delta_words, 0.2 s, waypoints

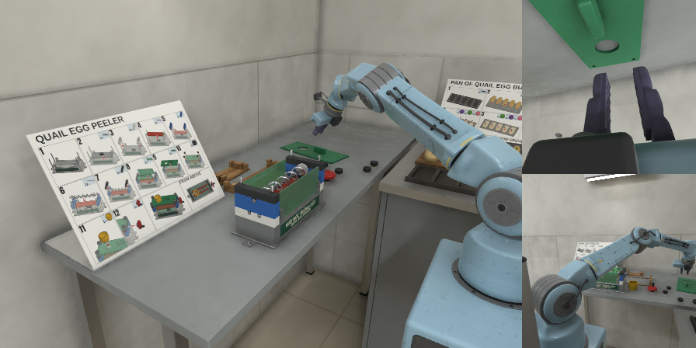R 216 377 1338, -35 86 37, -72 1 -70, 21. Base. Camera 474, 0 38 93, 100 0 0

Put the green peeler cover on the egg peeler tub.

R right 6 down 12 B500500500
